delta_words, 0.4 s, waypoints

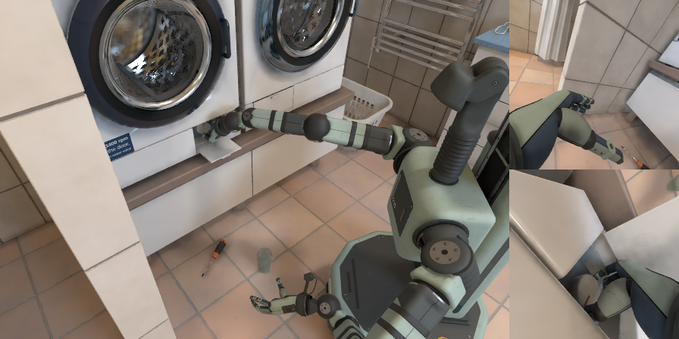R -203 778 1121, -75 3 66, -2 100 -7, 36, tips 14 6 105, 13 71 106, 6 38 53, -8 36 47. L 26 1007 566, -51 34 79, 81 -12 57, 81, tips 13 10 103, 18 -89 104, 3 -89 105, -11 -90 102. Camera 1380, -1 67 75, 100 1 0

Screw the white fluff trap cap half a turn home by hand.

R left 1 down 2 near 2 tipaway 6 ccw 3 tipright 9 close 15t499519498i501483498m500500501r500500500 L right 0
